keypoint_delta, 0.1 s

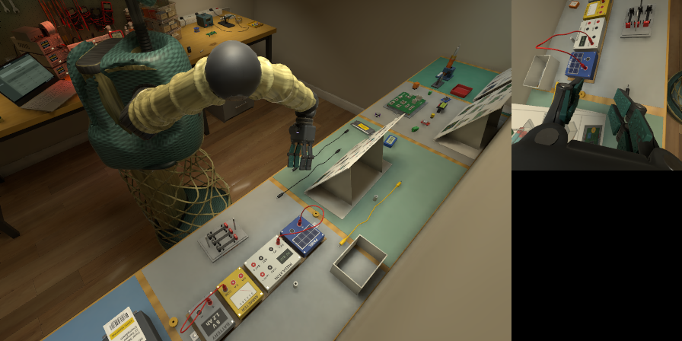R 140 712 695, -12 77 -62, -56 47 68, 54. Base. Camera 893, -3 73 68, 100 3 0

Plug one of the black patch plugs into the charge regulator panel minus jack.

R503523497468492495464483497 B500500500
